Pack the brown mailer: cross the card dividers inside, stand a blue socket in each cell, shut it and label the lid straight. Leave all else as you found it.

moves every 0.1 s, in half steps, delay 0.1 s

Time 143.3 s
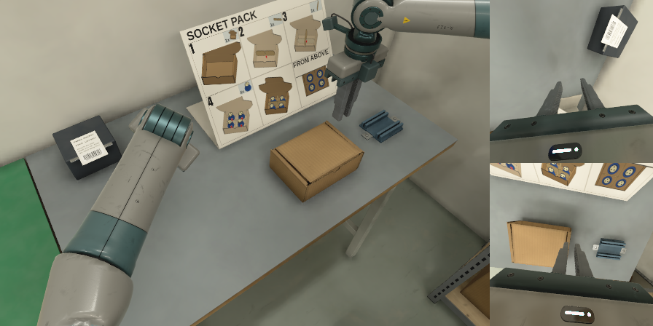C552 R556648405500600500583500556016e636578375 L449652381475578558426446540047e459597258

L387494477510514549500
L387494479513514551500
L389494478513514551500
L393492477512514549500e478528459
L403494480510512543500e482528464
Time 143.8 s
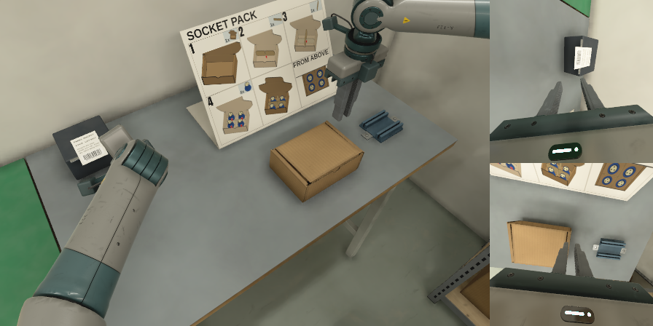C552 R556648405500600500583500556016e636578375 L427651377458562566452423541047e454599248

L418494481508510537500e484526472
L441494486507508527500e487526481
L461494490506504519500e492518488
L479494494504502511500e497512497
hold
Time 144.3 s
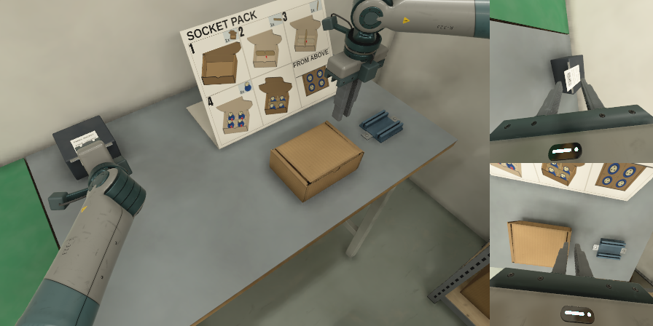C552 R556648405500600500583500556016e636578375 L414651374451549572471413539047e451604241

hold
hold
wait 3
R504498501 L505498503
hold
hold
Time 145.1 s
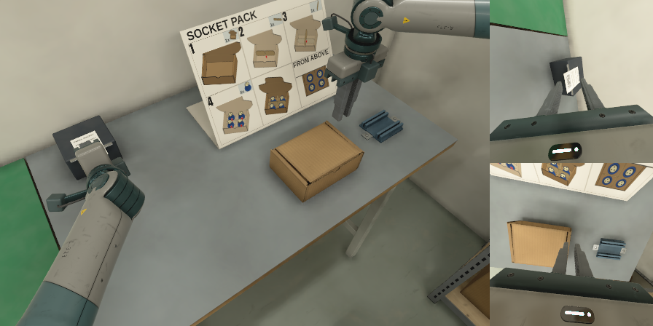C552 R556648405500600500583500556016e636578375 L412650374450547572473412539047e451604241

hold
L502496499
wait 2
L496504508
L491512518
L485518526
L486520528
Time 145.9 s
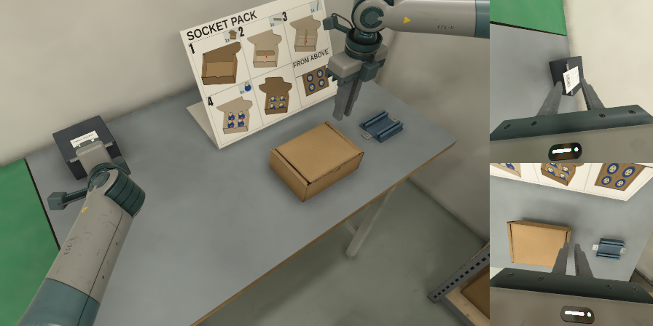C552 R556648405500600500583500556016e636578375 L412651375450547572473412539047e451605243

L489516523
L492512515
L496506508
hold
hold
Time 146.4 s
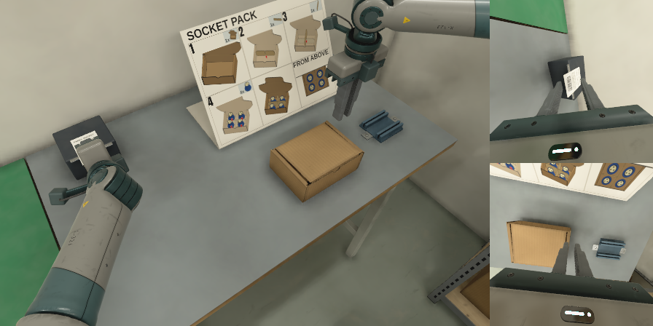C552 R556648405500600500583500556016e636578375 L409655380450547572473412539047e452607247

L502498499500502500460
L502496499500502500460
L502496499500500500465
L502496499
L504496499
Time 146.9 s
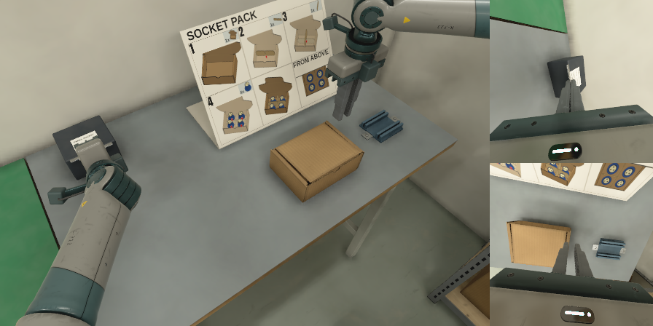C552 R556648405500600500583500556016e636578375 L409655380450548572473412539000e452607248

L504486494
L509474489
L516458480
L526444470
L539438466
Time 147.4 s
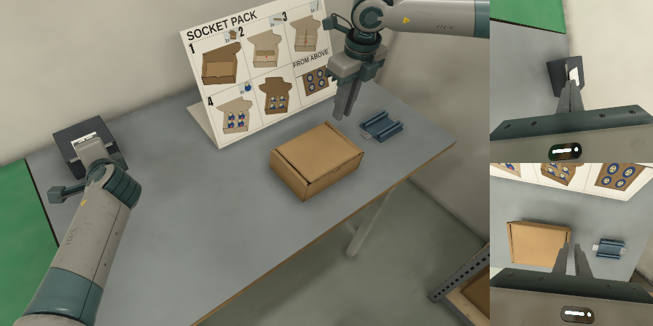C552 R556648405500600500583500556016e636578375 L410652379450547572473412539000e452606246

L560440465e500462468
L591456476e503468484
L619472490e508474504
L639488500e511482521
L648496508e516482535
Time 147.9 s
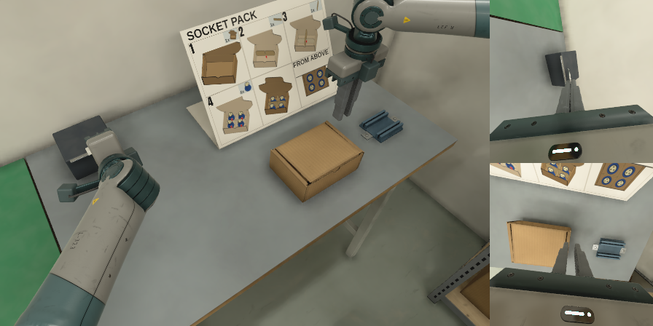C552 R556648405500600500583500556016e636578375 L422643374450547572473412539000e452599240

L651500509e520484546
L651500511500502500500e522486554
L651500511e527484561
L651500511e534480569
L652502508
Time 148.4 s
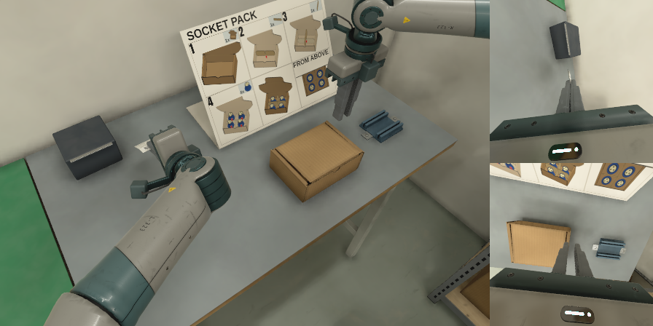C552 R556648405500600500583500556016e636578375 L451642376450547573473412539000e455596248

L652502508
L652502508
L651502509e558480590
L651502509
L651500509
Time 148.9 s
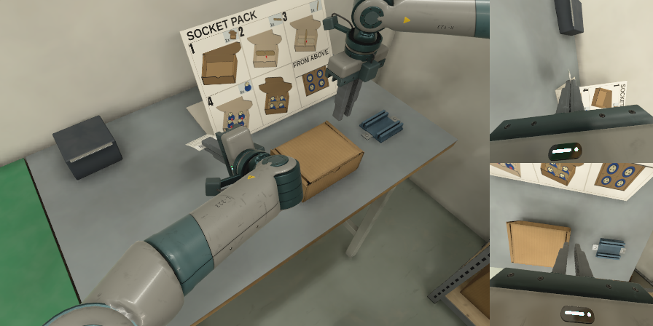C552 R556648405500600500583500556016e636578375 L480643378450547573473412539000e463592263

L651500509
L651502509e583488597
L651502509e589490595
L651502509e596488592
L651502509e602494590
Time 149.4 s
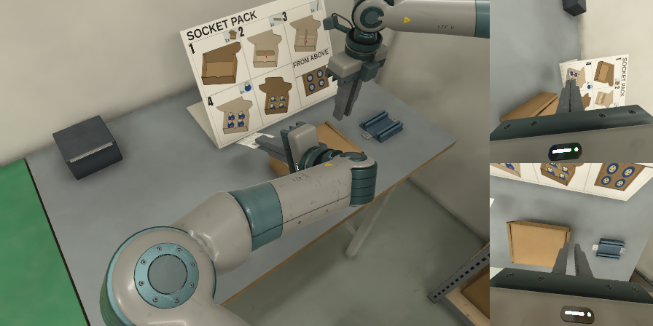C552 R556648405500600500583500556016e636578375 L506644380450547573473412539000e478588281

L646500508e604494583
L631500507
L611500505
L581500502
L553500501
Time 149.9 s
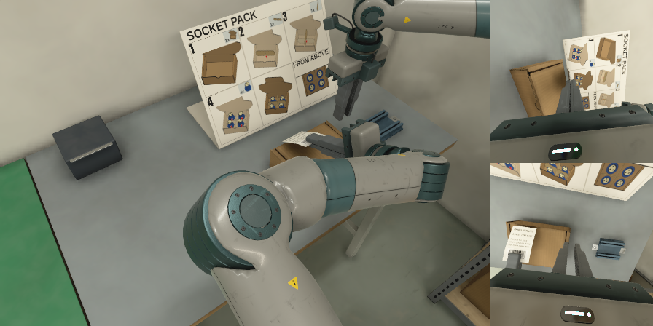C552 R557648405500600500583500556016e636578375 L536644382450547573473412539000e497587296

L529500499500502500500
hold
hold
hold
hold
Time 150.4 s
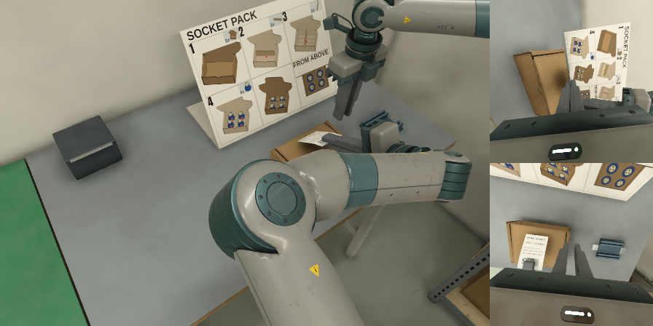C552 R556648405500600500583500556016e636578375 L543644382450547573474412539000e503587300

hold
hold
L497498497
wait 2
L499498496
hold
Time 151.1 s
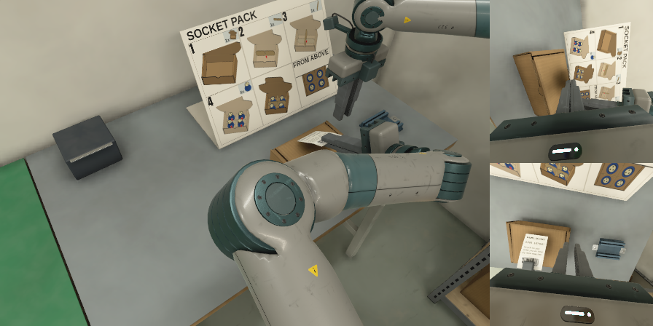C552 R556648405500600500583500556016e636578375 L543644382451547573474412539000e502587299

hold
R482498485 L497512497
R461500471 L497526497
R429504450 L499538492500502500500
R407510436e415500480 L502540487
R401522432 L504536486
R412534439 L504526488
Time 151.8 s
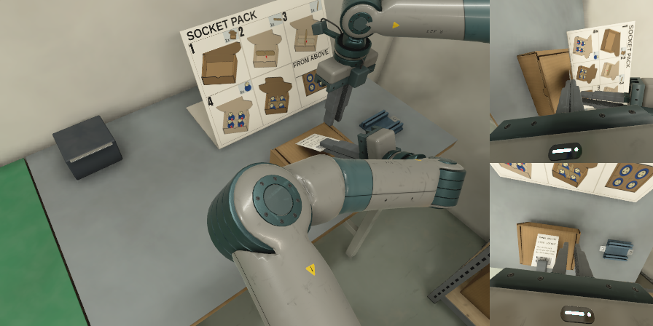C552 R548649400500600500583500556016e629578374 L543649382451547573474412540000e502590300

R441544456
R468546475
R488540489
R498530494 L501500497500500500513
R499518496
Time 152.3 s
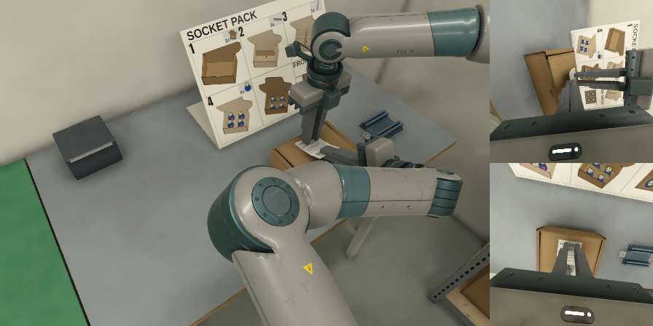C552 R537657392501600500583500556016e619580372 L543653381451547573474412540000e502592301

R499512498 L501498496
hold
L501498496
L508490485e506488498
L512480466499500498500
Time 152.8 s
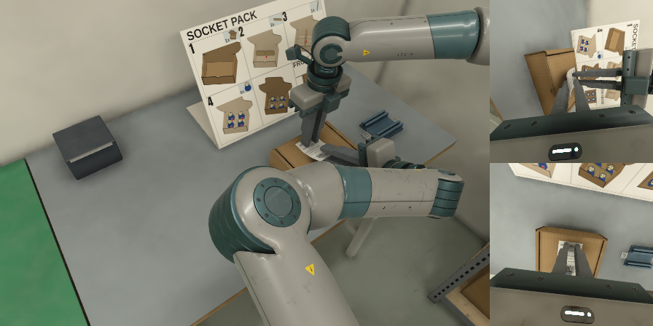C552 R537657392500600500583500556016e619581372 L544653380451547573474412540013e502593302

L492474446489500493500
R501508496 L459474429478498486500
R507496489 L424476418470498479500
R512484479 L406480413465498476527
R522486465 L408482419466500475500e390484398
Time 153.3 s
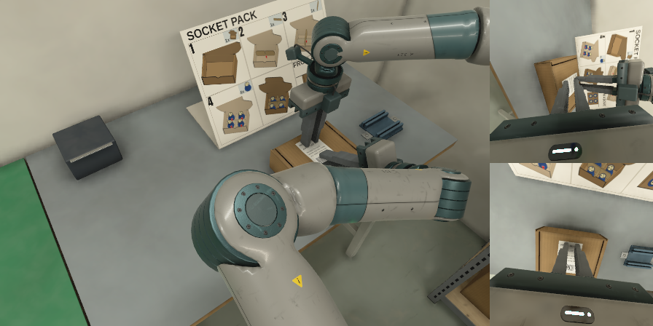C552 R537657392500600500583500556016e619581372 L540649371454556569469417546013e495588295

R528494457 L422482429470500480500e408488408
R524506465 L444486447478500484500
R516518478 L463490466484500491500
R506518492 L479496482
R503510495
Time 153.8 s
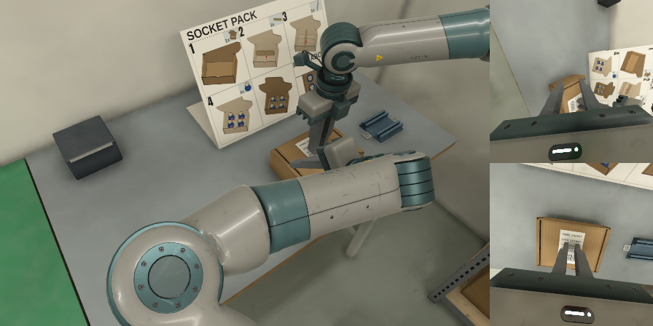C552 R540657386500600500583500556016e624578372 L525646358462573557459432561040e478585279

R509496489
R516482478
R524486465
R528494459
R522508465
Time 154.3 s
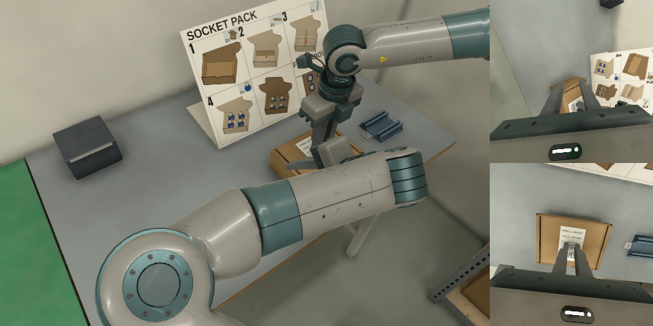C552 R542657384500600500583500556016e626577372 L524646358463574555459433562040e477585277

R514518478
R505518490
R503508497 L499500498
R503492497e495496497
R504470499e497488492
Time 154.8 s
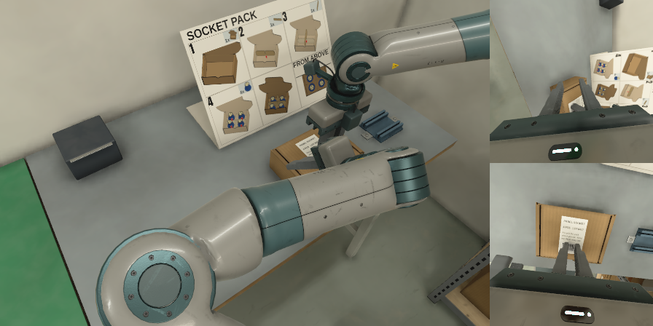C552 R545658380500600501583500556016e629576372 L524646357463574555459433562040e477585278

R511436503e506476487
R523406511e520468485
R547404528e541470490
R570416544
R587434558
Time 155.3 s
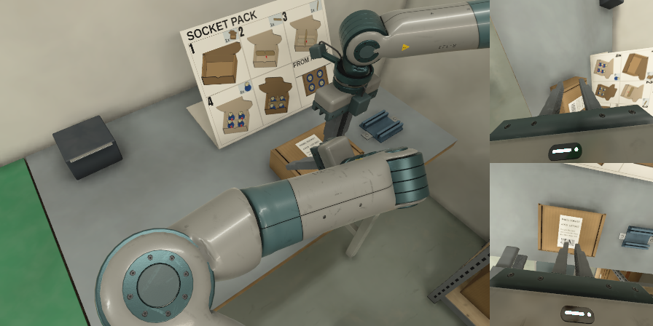C552 R547647381500600500583500556016e632571370 L524646357463574555459433562040e477585277

R594444561500500500540
R584456554500500500540
R569464542500500500529
R548474530
R532482519
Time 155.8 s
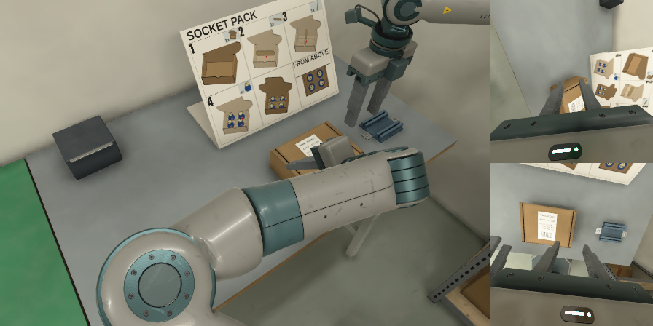C552 R564636392499600500583501556060e647570371 L524646357463574555459433562040e477585277

R518490511
hold
hold
hold
hold
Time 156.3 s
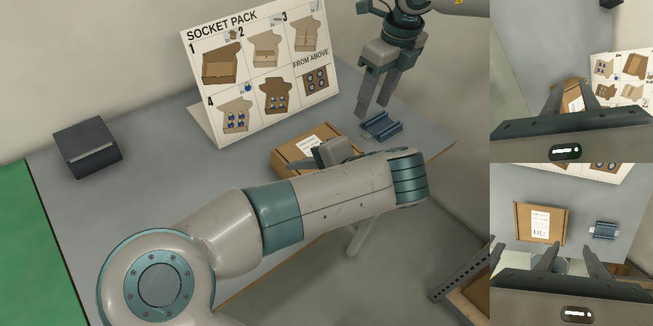C552 R568634395500600500583500556060e650570371 L524646357463574555459433562040e477585277

hold
hold
R498498494
hold
hold
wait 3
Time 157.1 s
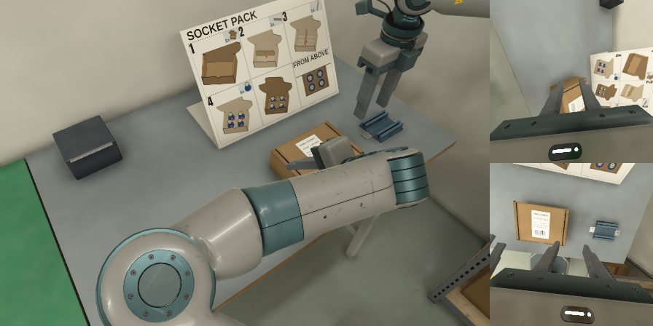C552 R567634395500600500583500556060e650570371 L524646357463574555459433562040e477585278

hold
hold
hold
hold
hold
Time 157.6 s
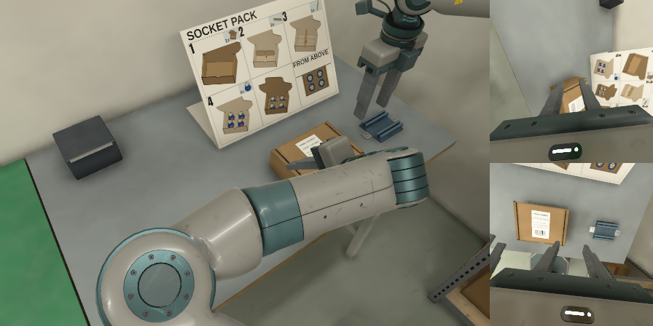C552 R567634395500600500583500556060e650570371 L524646357463574555459433562040e477585278

done
